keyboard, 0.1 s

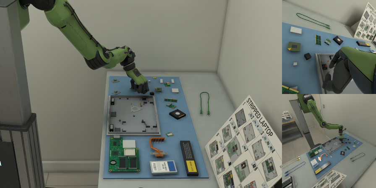R 22 933 1652, -4 100 7, 80 7 -59, 9, tips 18 30 107, 18 64 108, 6 44 74, -10 40 66. Base. Camera 978, 2 49 87, 100 -4 0

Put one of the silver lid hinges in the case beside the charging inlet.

> w3 q6
